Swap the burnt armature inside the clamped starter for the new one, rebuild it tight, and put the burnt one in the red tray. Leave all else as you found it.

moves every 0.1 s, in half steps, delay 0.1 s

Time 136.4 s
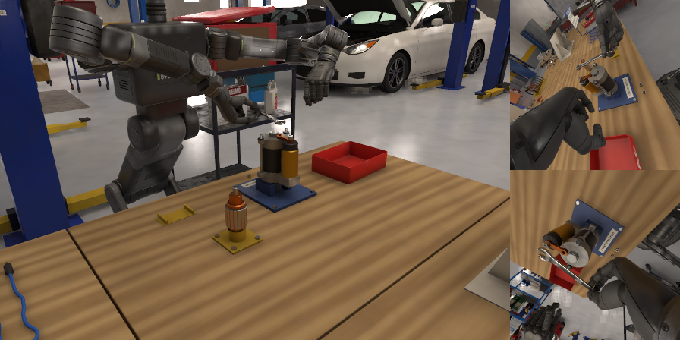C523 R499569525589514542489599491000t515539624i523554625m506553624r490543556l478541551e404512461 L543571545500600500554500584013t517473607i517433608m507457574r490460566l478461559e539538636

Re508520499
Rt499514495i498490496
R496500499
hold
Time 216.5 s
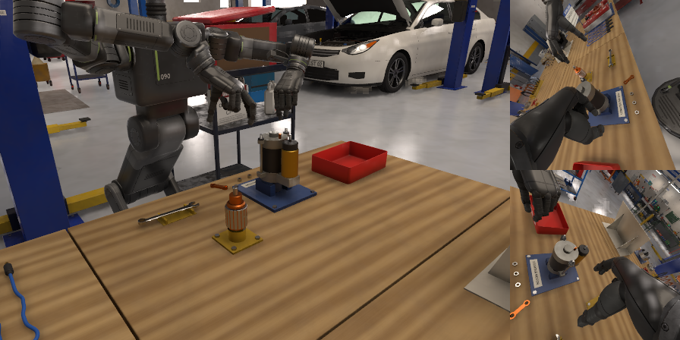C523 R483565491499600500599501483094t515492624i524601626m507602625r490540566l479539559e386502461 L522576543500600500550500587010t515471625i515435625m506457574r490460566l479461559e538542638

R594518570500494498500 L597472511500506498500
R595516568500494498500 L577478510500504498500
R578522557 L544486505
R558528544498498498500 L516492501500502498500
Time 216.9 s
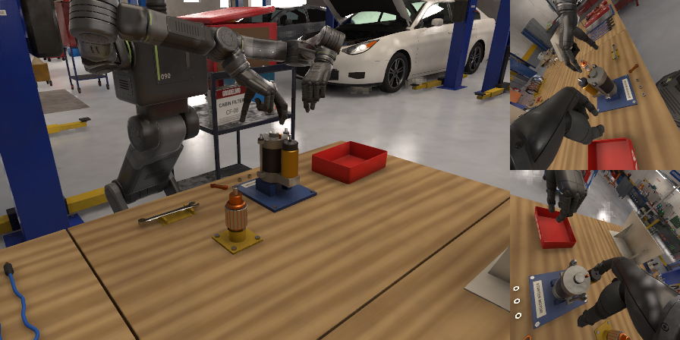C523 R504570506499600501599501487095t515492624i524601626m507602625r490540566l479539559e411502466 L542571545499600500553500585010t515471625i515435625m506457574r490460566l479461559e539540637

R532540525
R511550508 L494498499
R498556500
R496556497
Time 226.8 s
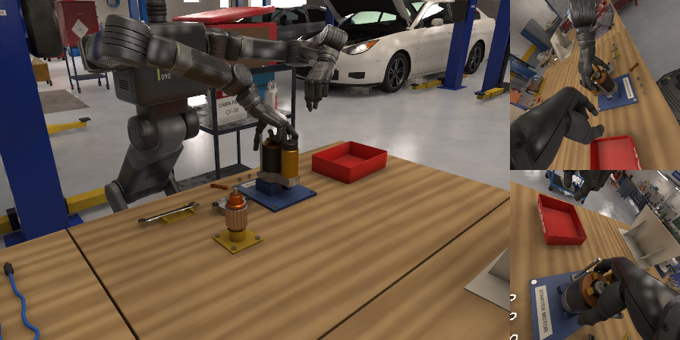C523 R510593510500600500599500488090t515494624i523599625m506599625r490540566l479539560e425516470 L542571545500600500553500585010t515471625i515435625m506457574r490460566l479461559e539540636

Rt500505500i500493500m500495500
Rt500505500i500493500m500495500
Rt500505500i500493500m500495500
Rt500505500i500498501m500495500
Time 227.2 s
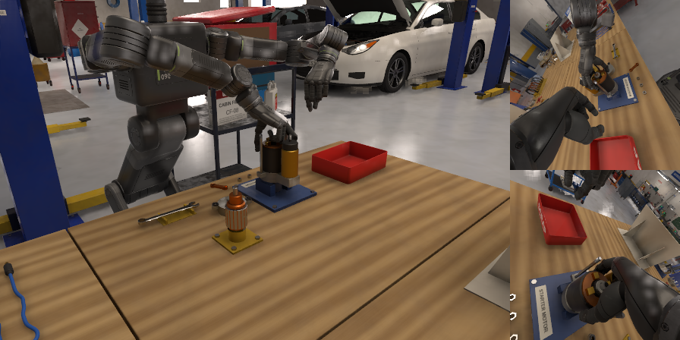C523 R510593510500600500599500488074t515502624i523590625m506592625r490540566l479539560e425516470 L542571545500600500553500585010t515471625i515435625m506457574r490460566l479461559e539540636

Rt500505500m500495500
Rt500499500m500495500
Rt500507500i500494500m500497500
Rt501520500i500488500m500491499r500501498l500500498
Rt501533497i499483499m500485498r500500497
Rt501533496i499483499m500484498r500500497l501500497
Rt501533496i499482499r500500497
Rr500500497l501501497
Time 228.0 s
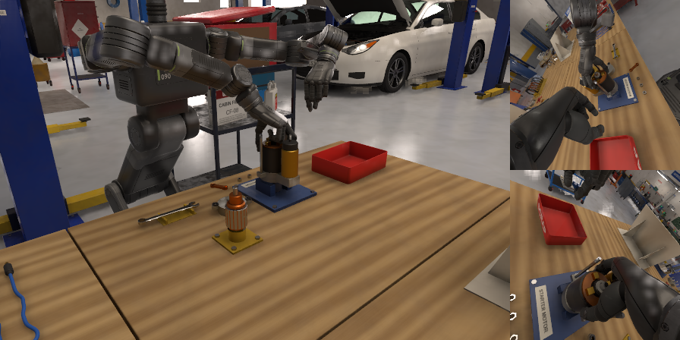C523 R510593510500600500599500488068t516505625i524589626m506589625r490540563l479539557e425516470 L542571545500600500553500585010t515471625i515435625m506457574r490460566l479461559e539540636

Rr500500497
Ri498482499r500500497l500500498
Rr500500497l500500498
R496494499
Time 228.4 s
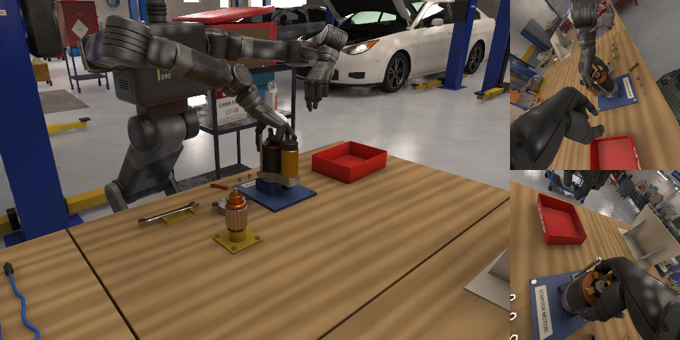C523 R510593510500600500599500488068t516505625i524588626m506589625r491540560l479540554e425516470 L542571545500600500553500585010t515471625i515435625m506457574r490460566l479461559e539540636

R496484499
R498470500r499501499l500501498
R500456500e493466503
R498448500
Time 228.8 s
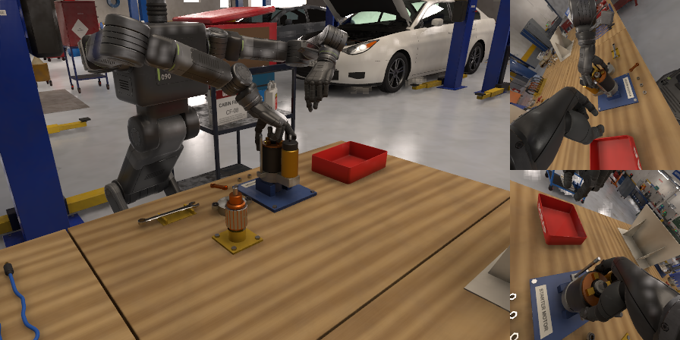C523 R510591510499600500599501488068t515505625i524588626m506589626r490540558l479540552e424514470 L543571544500600500553500585010t515471625i515435625m506457574r490460566l479461559e539540636

R498434502m500484497r500501499l500501499
R498422502
R498418500
R496422499r500502499
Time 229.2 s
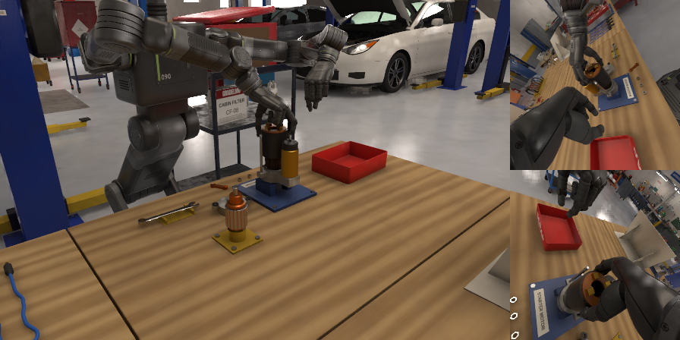C523 R510579510500600500599500488068t515505625i524588626m506589625r490541556l478542551e422506470 L542571545500600500553500585010t515471625i515435625m506457574r490460566l479461559e539540636

R498422500
R496426499
R494440497
R487460490500502500500
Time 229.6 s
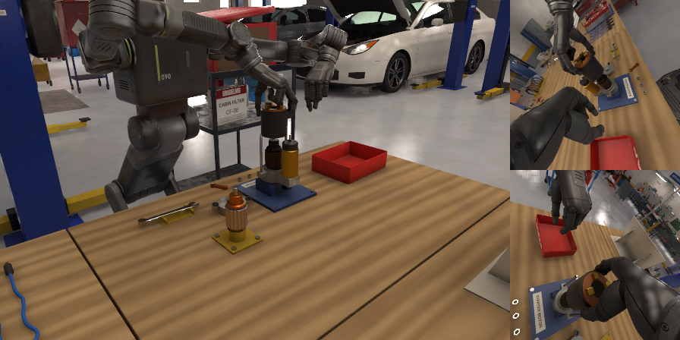C523 R510565510500600500599500488068t515505625i524588626m506589625r490543556l478542551e419499471 L543571545500600500553500585010t515471625i515435625m506457574r490460566l479461559e539540636

R475476478500506500500
R459488465500510500500
R443494449500514500500e443494477
R431494436500516500500e427494474
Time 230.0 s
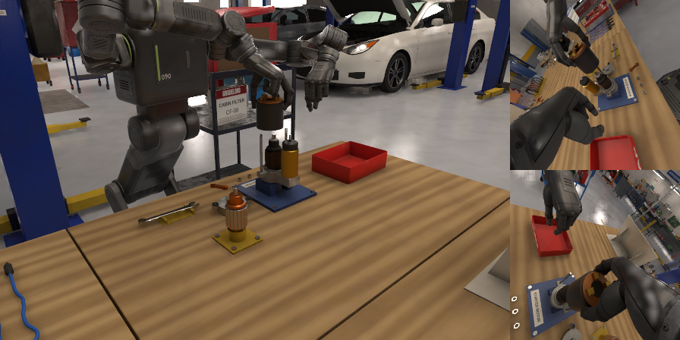C523 R505560505500600500599500484068t515505625i524588626m506589625r490543556l478542551e413497469 L543571545500600500553500585010t515471625i515435625m506457574r490460566l479461559e539540636

R419492422500520500500e411500472
R410494417500522500500e399508472
R407494412500524500500e394512477
R407500412500524500500e393518483
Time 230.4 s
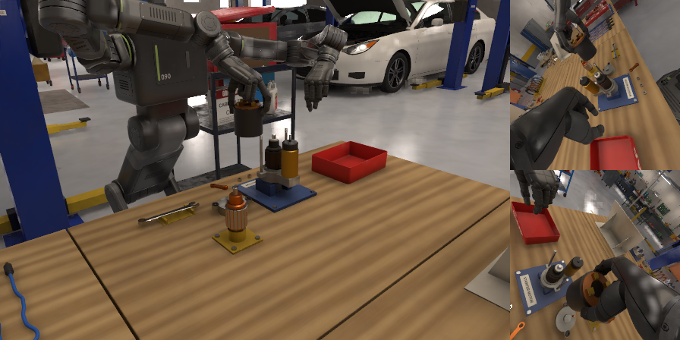C523 R489560490500600501595500470068t515505625i524588626m506589625r490543556l478542551e395497464 L542571545500600500553500585010t515471625i515435625m506457574r490460566l479461559e539540636

R410508415500522500500e400526490
R415522422498520502500t503533496e408534494
R427540436500518502500e426538496
R443554449500514500500e446540497
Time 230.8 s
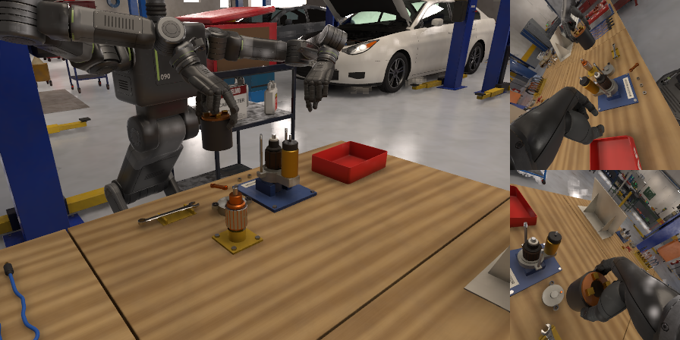C523 R470563472500600500589500455068t515505625i524588626m506589625r490543556l478542551e373503461 L542571544500600500553500585010t515471625i515435625m506457574r490460566l479461559e539540636

R461570463500510500500e468542495
R473582478498506500500e488536496
R485594490498504500500
R494600497
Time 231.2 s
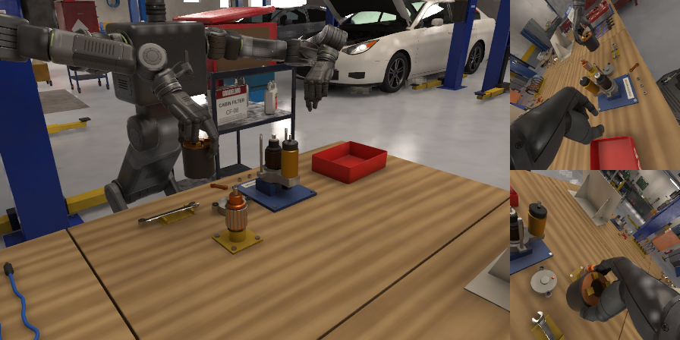C523 R461579463500600500585500448068t516505625i524588626m506588625r490543556l478542551e364512460 L542571544500600500553500585010t515471625i515435625m506457574r490460566l479461559e539540636

R500594502500500500500
R497592504
R498576502
R500560502
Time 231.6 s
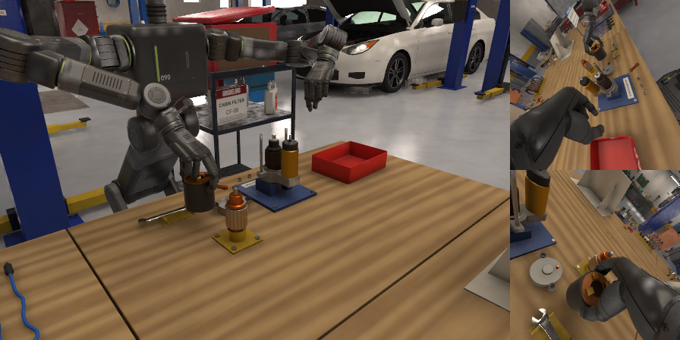C523 R460601463500600500585500447068t516505625i524588626m506588625r490543556l478542551e368521458 L542571544500600500553500585010t515471625i515435625m506457574r490460566l479461559e539540636

R500540502e508538499
R499532504t501524498i499487500m500489499e506528499
R498516502t500507500i500496500m500497500e500516500
Rt500499500i500501500m500501500e498506500
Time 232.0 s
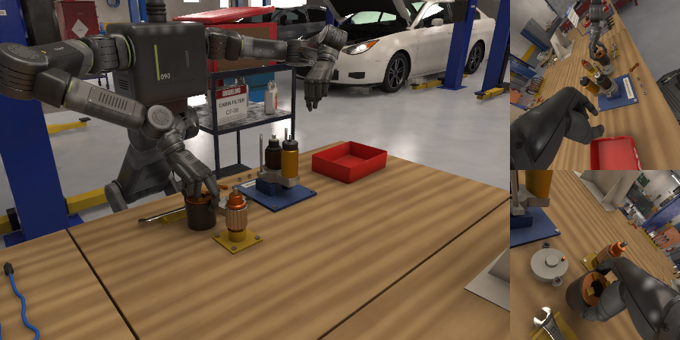C523 R460612463500600500585500447068t516505625i524588626m506588625r490543556l478542551e370529458 L542571544500600500553500585010t515471625i515435625m506457574r490460566l479461559e539539636

Rt500499500i500502500m500501500
Rt500498500i500502500m500502500
Rt500498500i500502500m500502500
Rt500494500i500506500m500507500r500499502l500499501
Rt500493500i500508500m500508500r500498504l500499503
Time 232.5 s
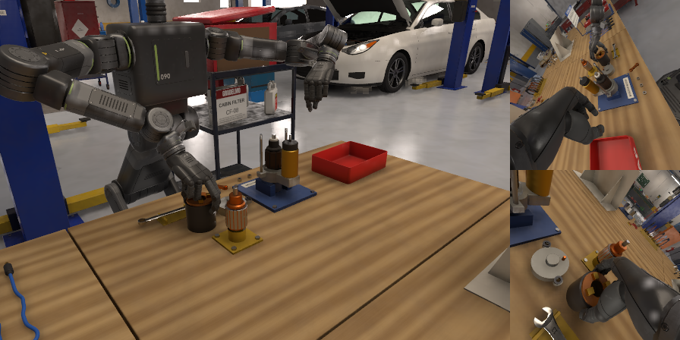C523 R461613463500600500585500447075t516502625i524591626m506591626r490543556l478542551e370529458 L542571544500600500553500585010t515471625i515435625m506457574r490460566l479461559e539540636

Rr500499503l501498506
Rt499497500r500499506
R500498502r500499505l500499502
Rr500500504l500500502
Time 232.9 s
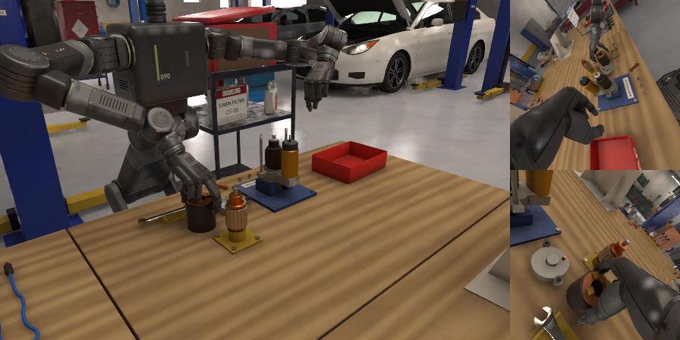C523 R460613463500600500585500447090t515495625i524599626m506599626r490541560l479540556e370529458 L542571544500600500553500585010t515471625i515435625m506457574r490460566l479461559e539540636

R498498502500498500500r500500502
R498498502r500500502
Rl500500502
Lt500502500i500497501m500500501
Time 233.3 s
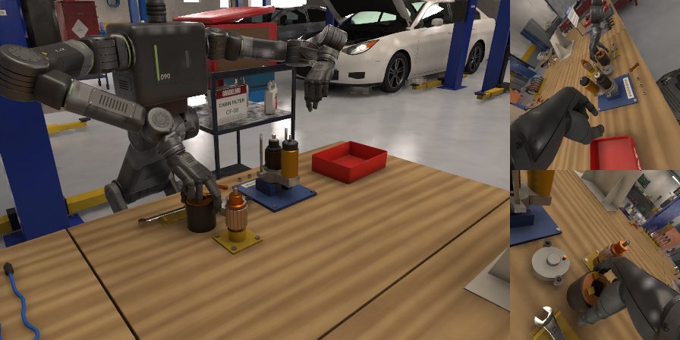C523 R460613463500600500585500448090t515494625i524599626m506599626r490541564l478539557e370529458 L542571544500600500553500585010t515471625i515435625m506457574r490460566l479461559e539540636

Rr500500501 Lt500511501i500486502m499498513
Rl501500501 Lt500526502i502476502m498488534
Lt500533499i505469499m498458546
Lt500530497i508474497m499447536
Li507483497m502452516
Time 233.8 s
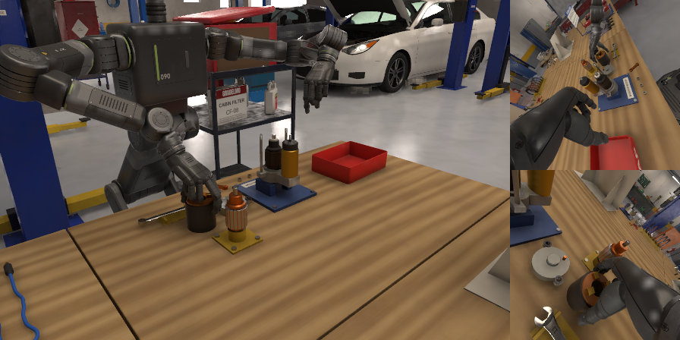C523 R461613463500600500585500448090t515494625i524599626m506599626r490541566l479539560e370529458 L542571544500600500553500585052t515494627i517411628m504444610r490460566l479461559e539540636

Lm502473502
Lm502488499
hold
hold
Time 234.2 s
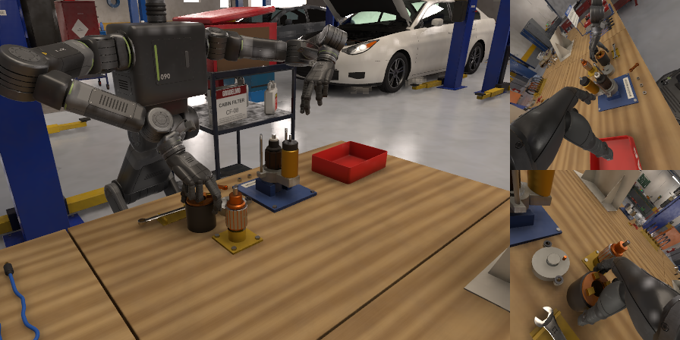C523 R461613463500600500585500448090t515494625i524599626m506599626r490541566l479539560e370529458 L542571544500600500553500585096t515512623i524396625m506395625r490460566l479461559e539540636

hold
hold
R498470500 L498498502500498500500t500491501i500504500m500505500
R498440500 Lt500486501i500510500m500511500
R500422502 Lt500485501i500510500m500512500
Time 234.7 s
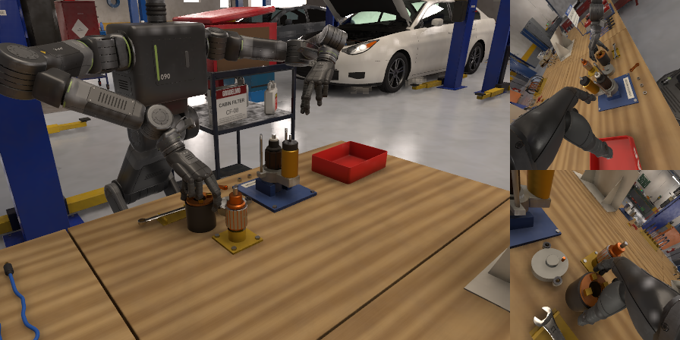C523 R460611463500600500585500448090t515494625i524599626m506599626r490541566l479539560e370529458 L542571544500600500553500585096t515510624i524397625m506395625r490460566l479461559e539540636

R497422504 Lt500489500i500507499m500512500
R498420502e485460506 Li500508499m500505500e500500500
R498418500 Li500504500m500505500
R500414502 Li500504500m500504500
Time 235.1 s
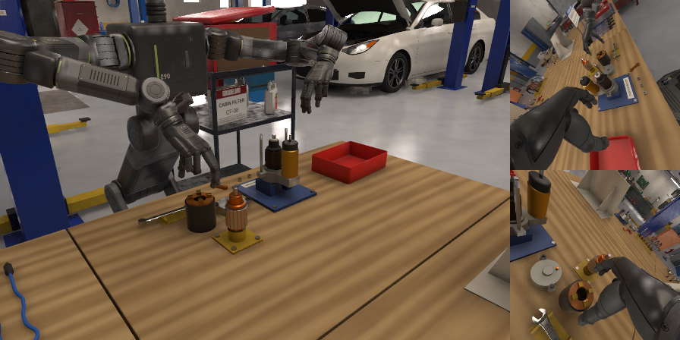C523 R460593463500600500585500448090t515494625i524599626m506599626r490541566l479539560e366521459 L542571545500600500553500585068t515493624i523411625m506409625r490460566l479461559e539540636

R501416504 Lt500495500i500500501m500503500
R510420512500498500500 Lt500499500i500502500m500502500
R523428524500494500500t500501500i500498500m500498500 Lt500501500i500501500
R547444548500488500500t500507500i500492500m500492500e551458500 Lt500502500
